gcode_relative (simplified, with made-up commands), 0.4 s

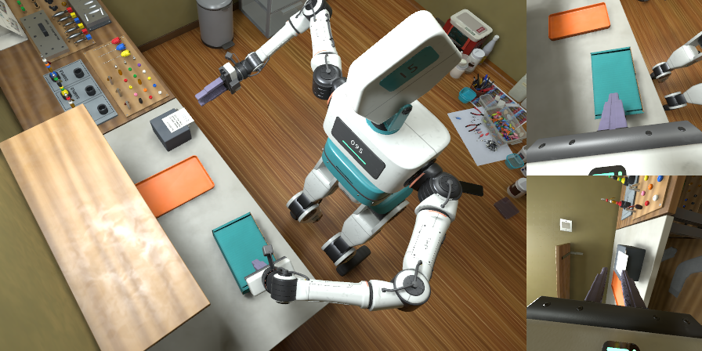R 339 -582 923, 98 -1 -21, -21 1 -98, 32. L 547 62 939, -7 -49 -87, -99 15 0, 0. Base. Camera 752 282 2120, -31 -34 -89, -80 60 4

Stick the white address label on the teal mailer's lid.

T1 G91 G1 X31.7 Y-0.8 Z-39.3
